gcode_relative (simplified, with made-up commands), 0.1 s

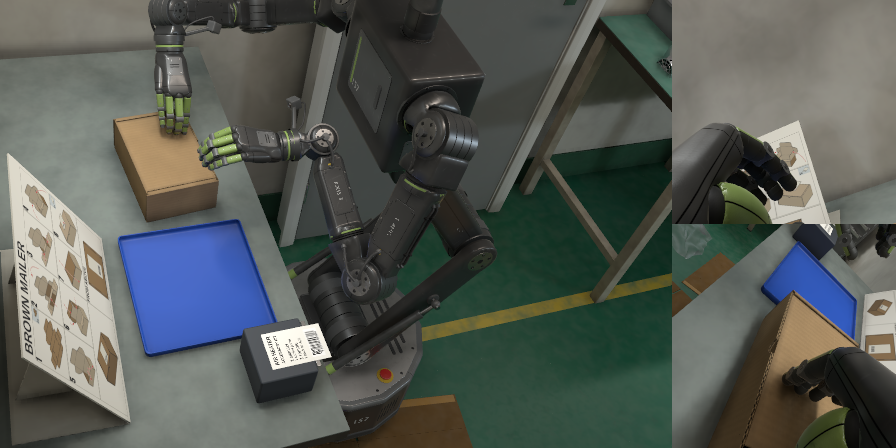R 431 -245 900, 7 1 -100, 0 100 1, 93, tips 15 -7 124, 21 101 126, 4 101 126, -12 101 122, -28 101 104. L 419 -10 994, 76 -19 -62, -64 -15 -75, 26, tips 15 -26 125, 21 -67 126, 4 -67 126, -12 -68 122, -27 -70 109. Base. Camera 776 1087 2112, -36 -58 -73, -92 34 19

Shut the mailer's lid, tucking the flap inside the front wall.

T1 G91 G1 X0.0 Y0.0 Z0.0 A0.0 B0.0 C0.0 S92.6
T2 G91 G1 X9.1 Y7.8 Z2.7 A-3.8 B0.1 C-0.3 S26.0
